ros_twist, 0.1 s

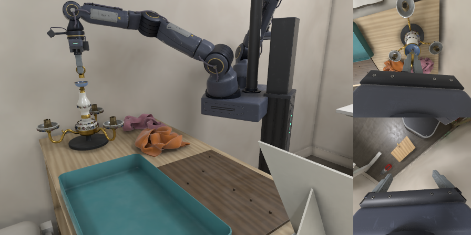R 44 -440 346, 0 0 -100, 87 50 0, 110. L 516 560 321, 0 0 -100, 75 -66 0, 6. Base. Camera -373 1233 430, 51 -81 -29, -85 -53 -2

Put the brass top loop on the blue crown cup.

right_twist: {linear: {x: 0.000, y: 0.000, z: 0.000}, angular: {x: 0.00, y: 0.00, z: 0.00}}
right_gripper: {position: 0.110}
left_twist: {linear: {x: 0.007, y: -0.003, z: -0.011}, angular: {x: 0.00, y: 0.00, z: 0.00}}
left_gripper: {position: 0.000}
cmd_vel: {linear: {x: 0.000, y: 0.000}, angular: {z: 0.00}}
